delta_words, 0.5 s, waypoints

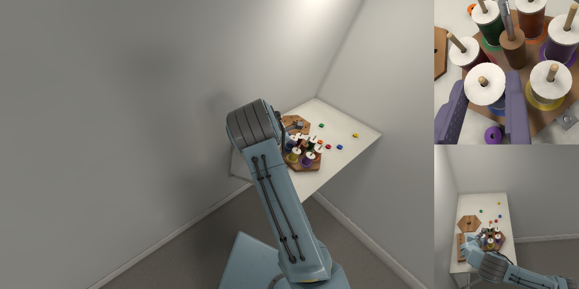R 342 560 496, 86 51 5, 6 0 -100, 36. Base. Camera 655, 0 76 65, 100 0 0

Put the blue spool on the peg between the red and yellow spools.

R down 20 tipaway 0 close 9 B500500500
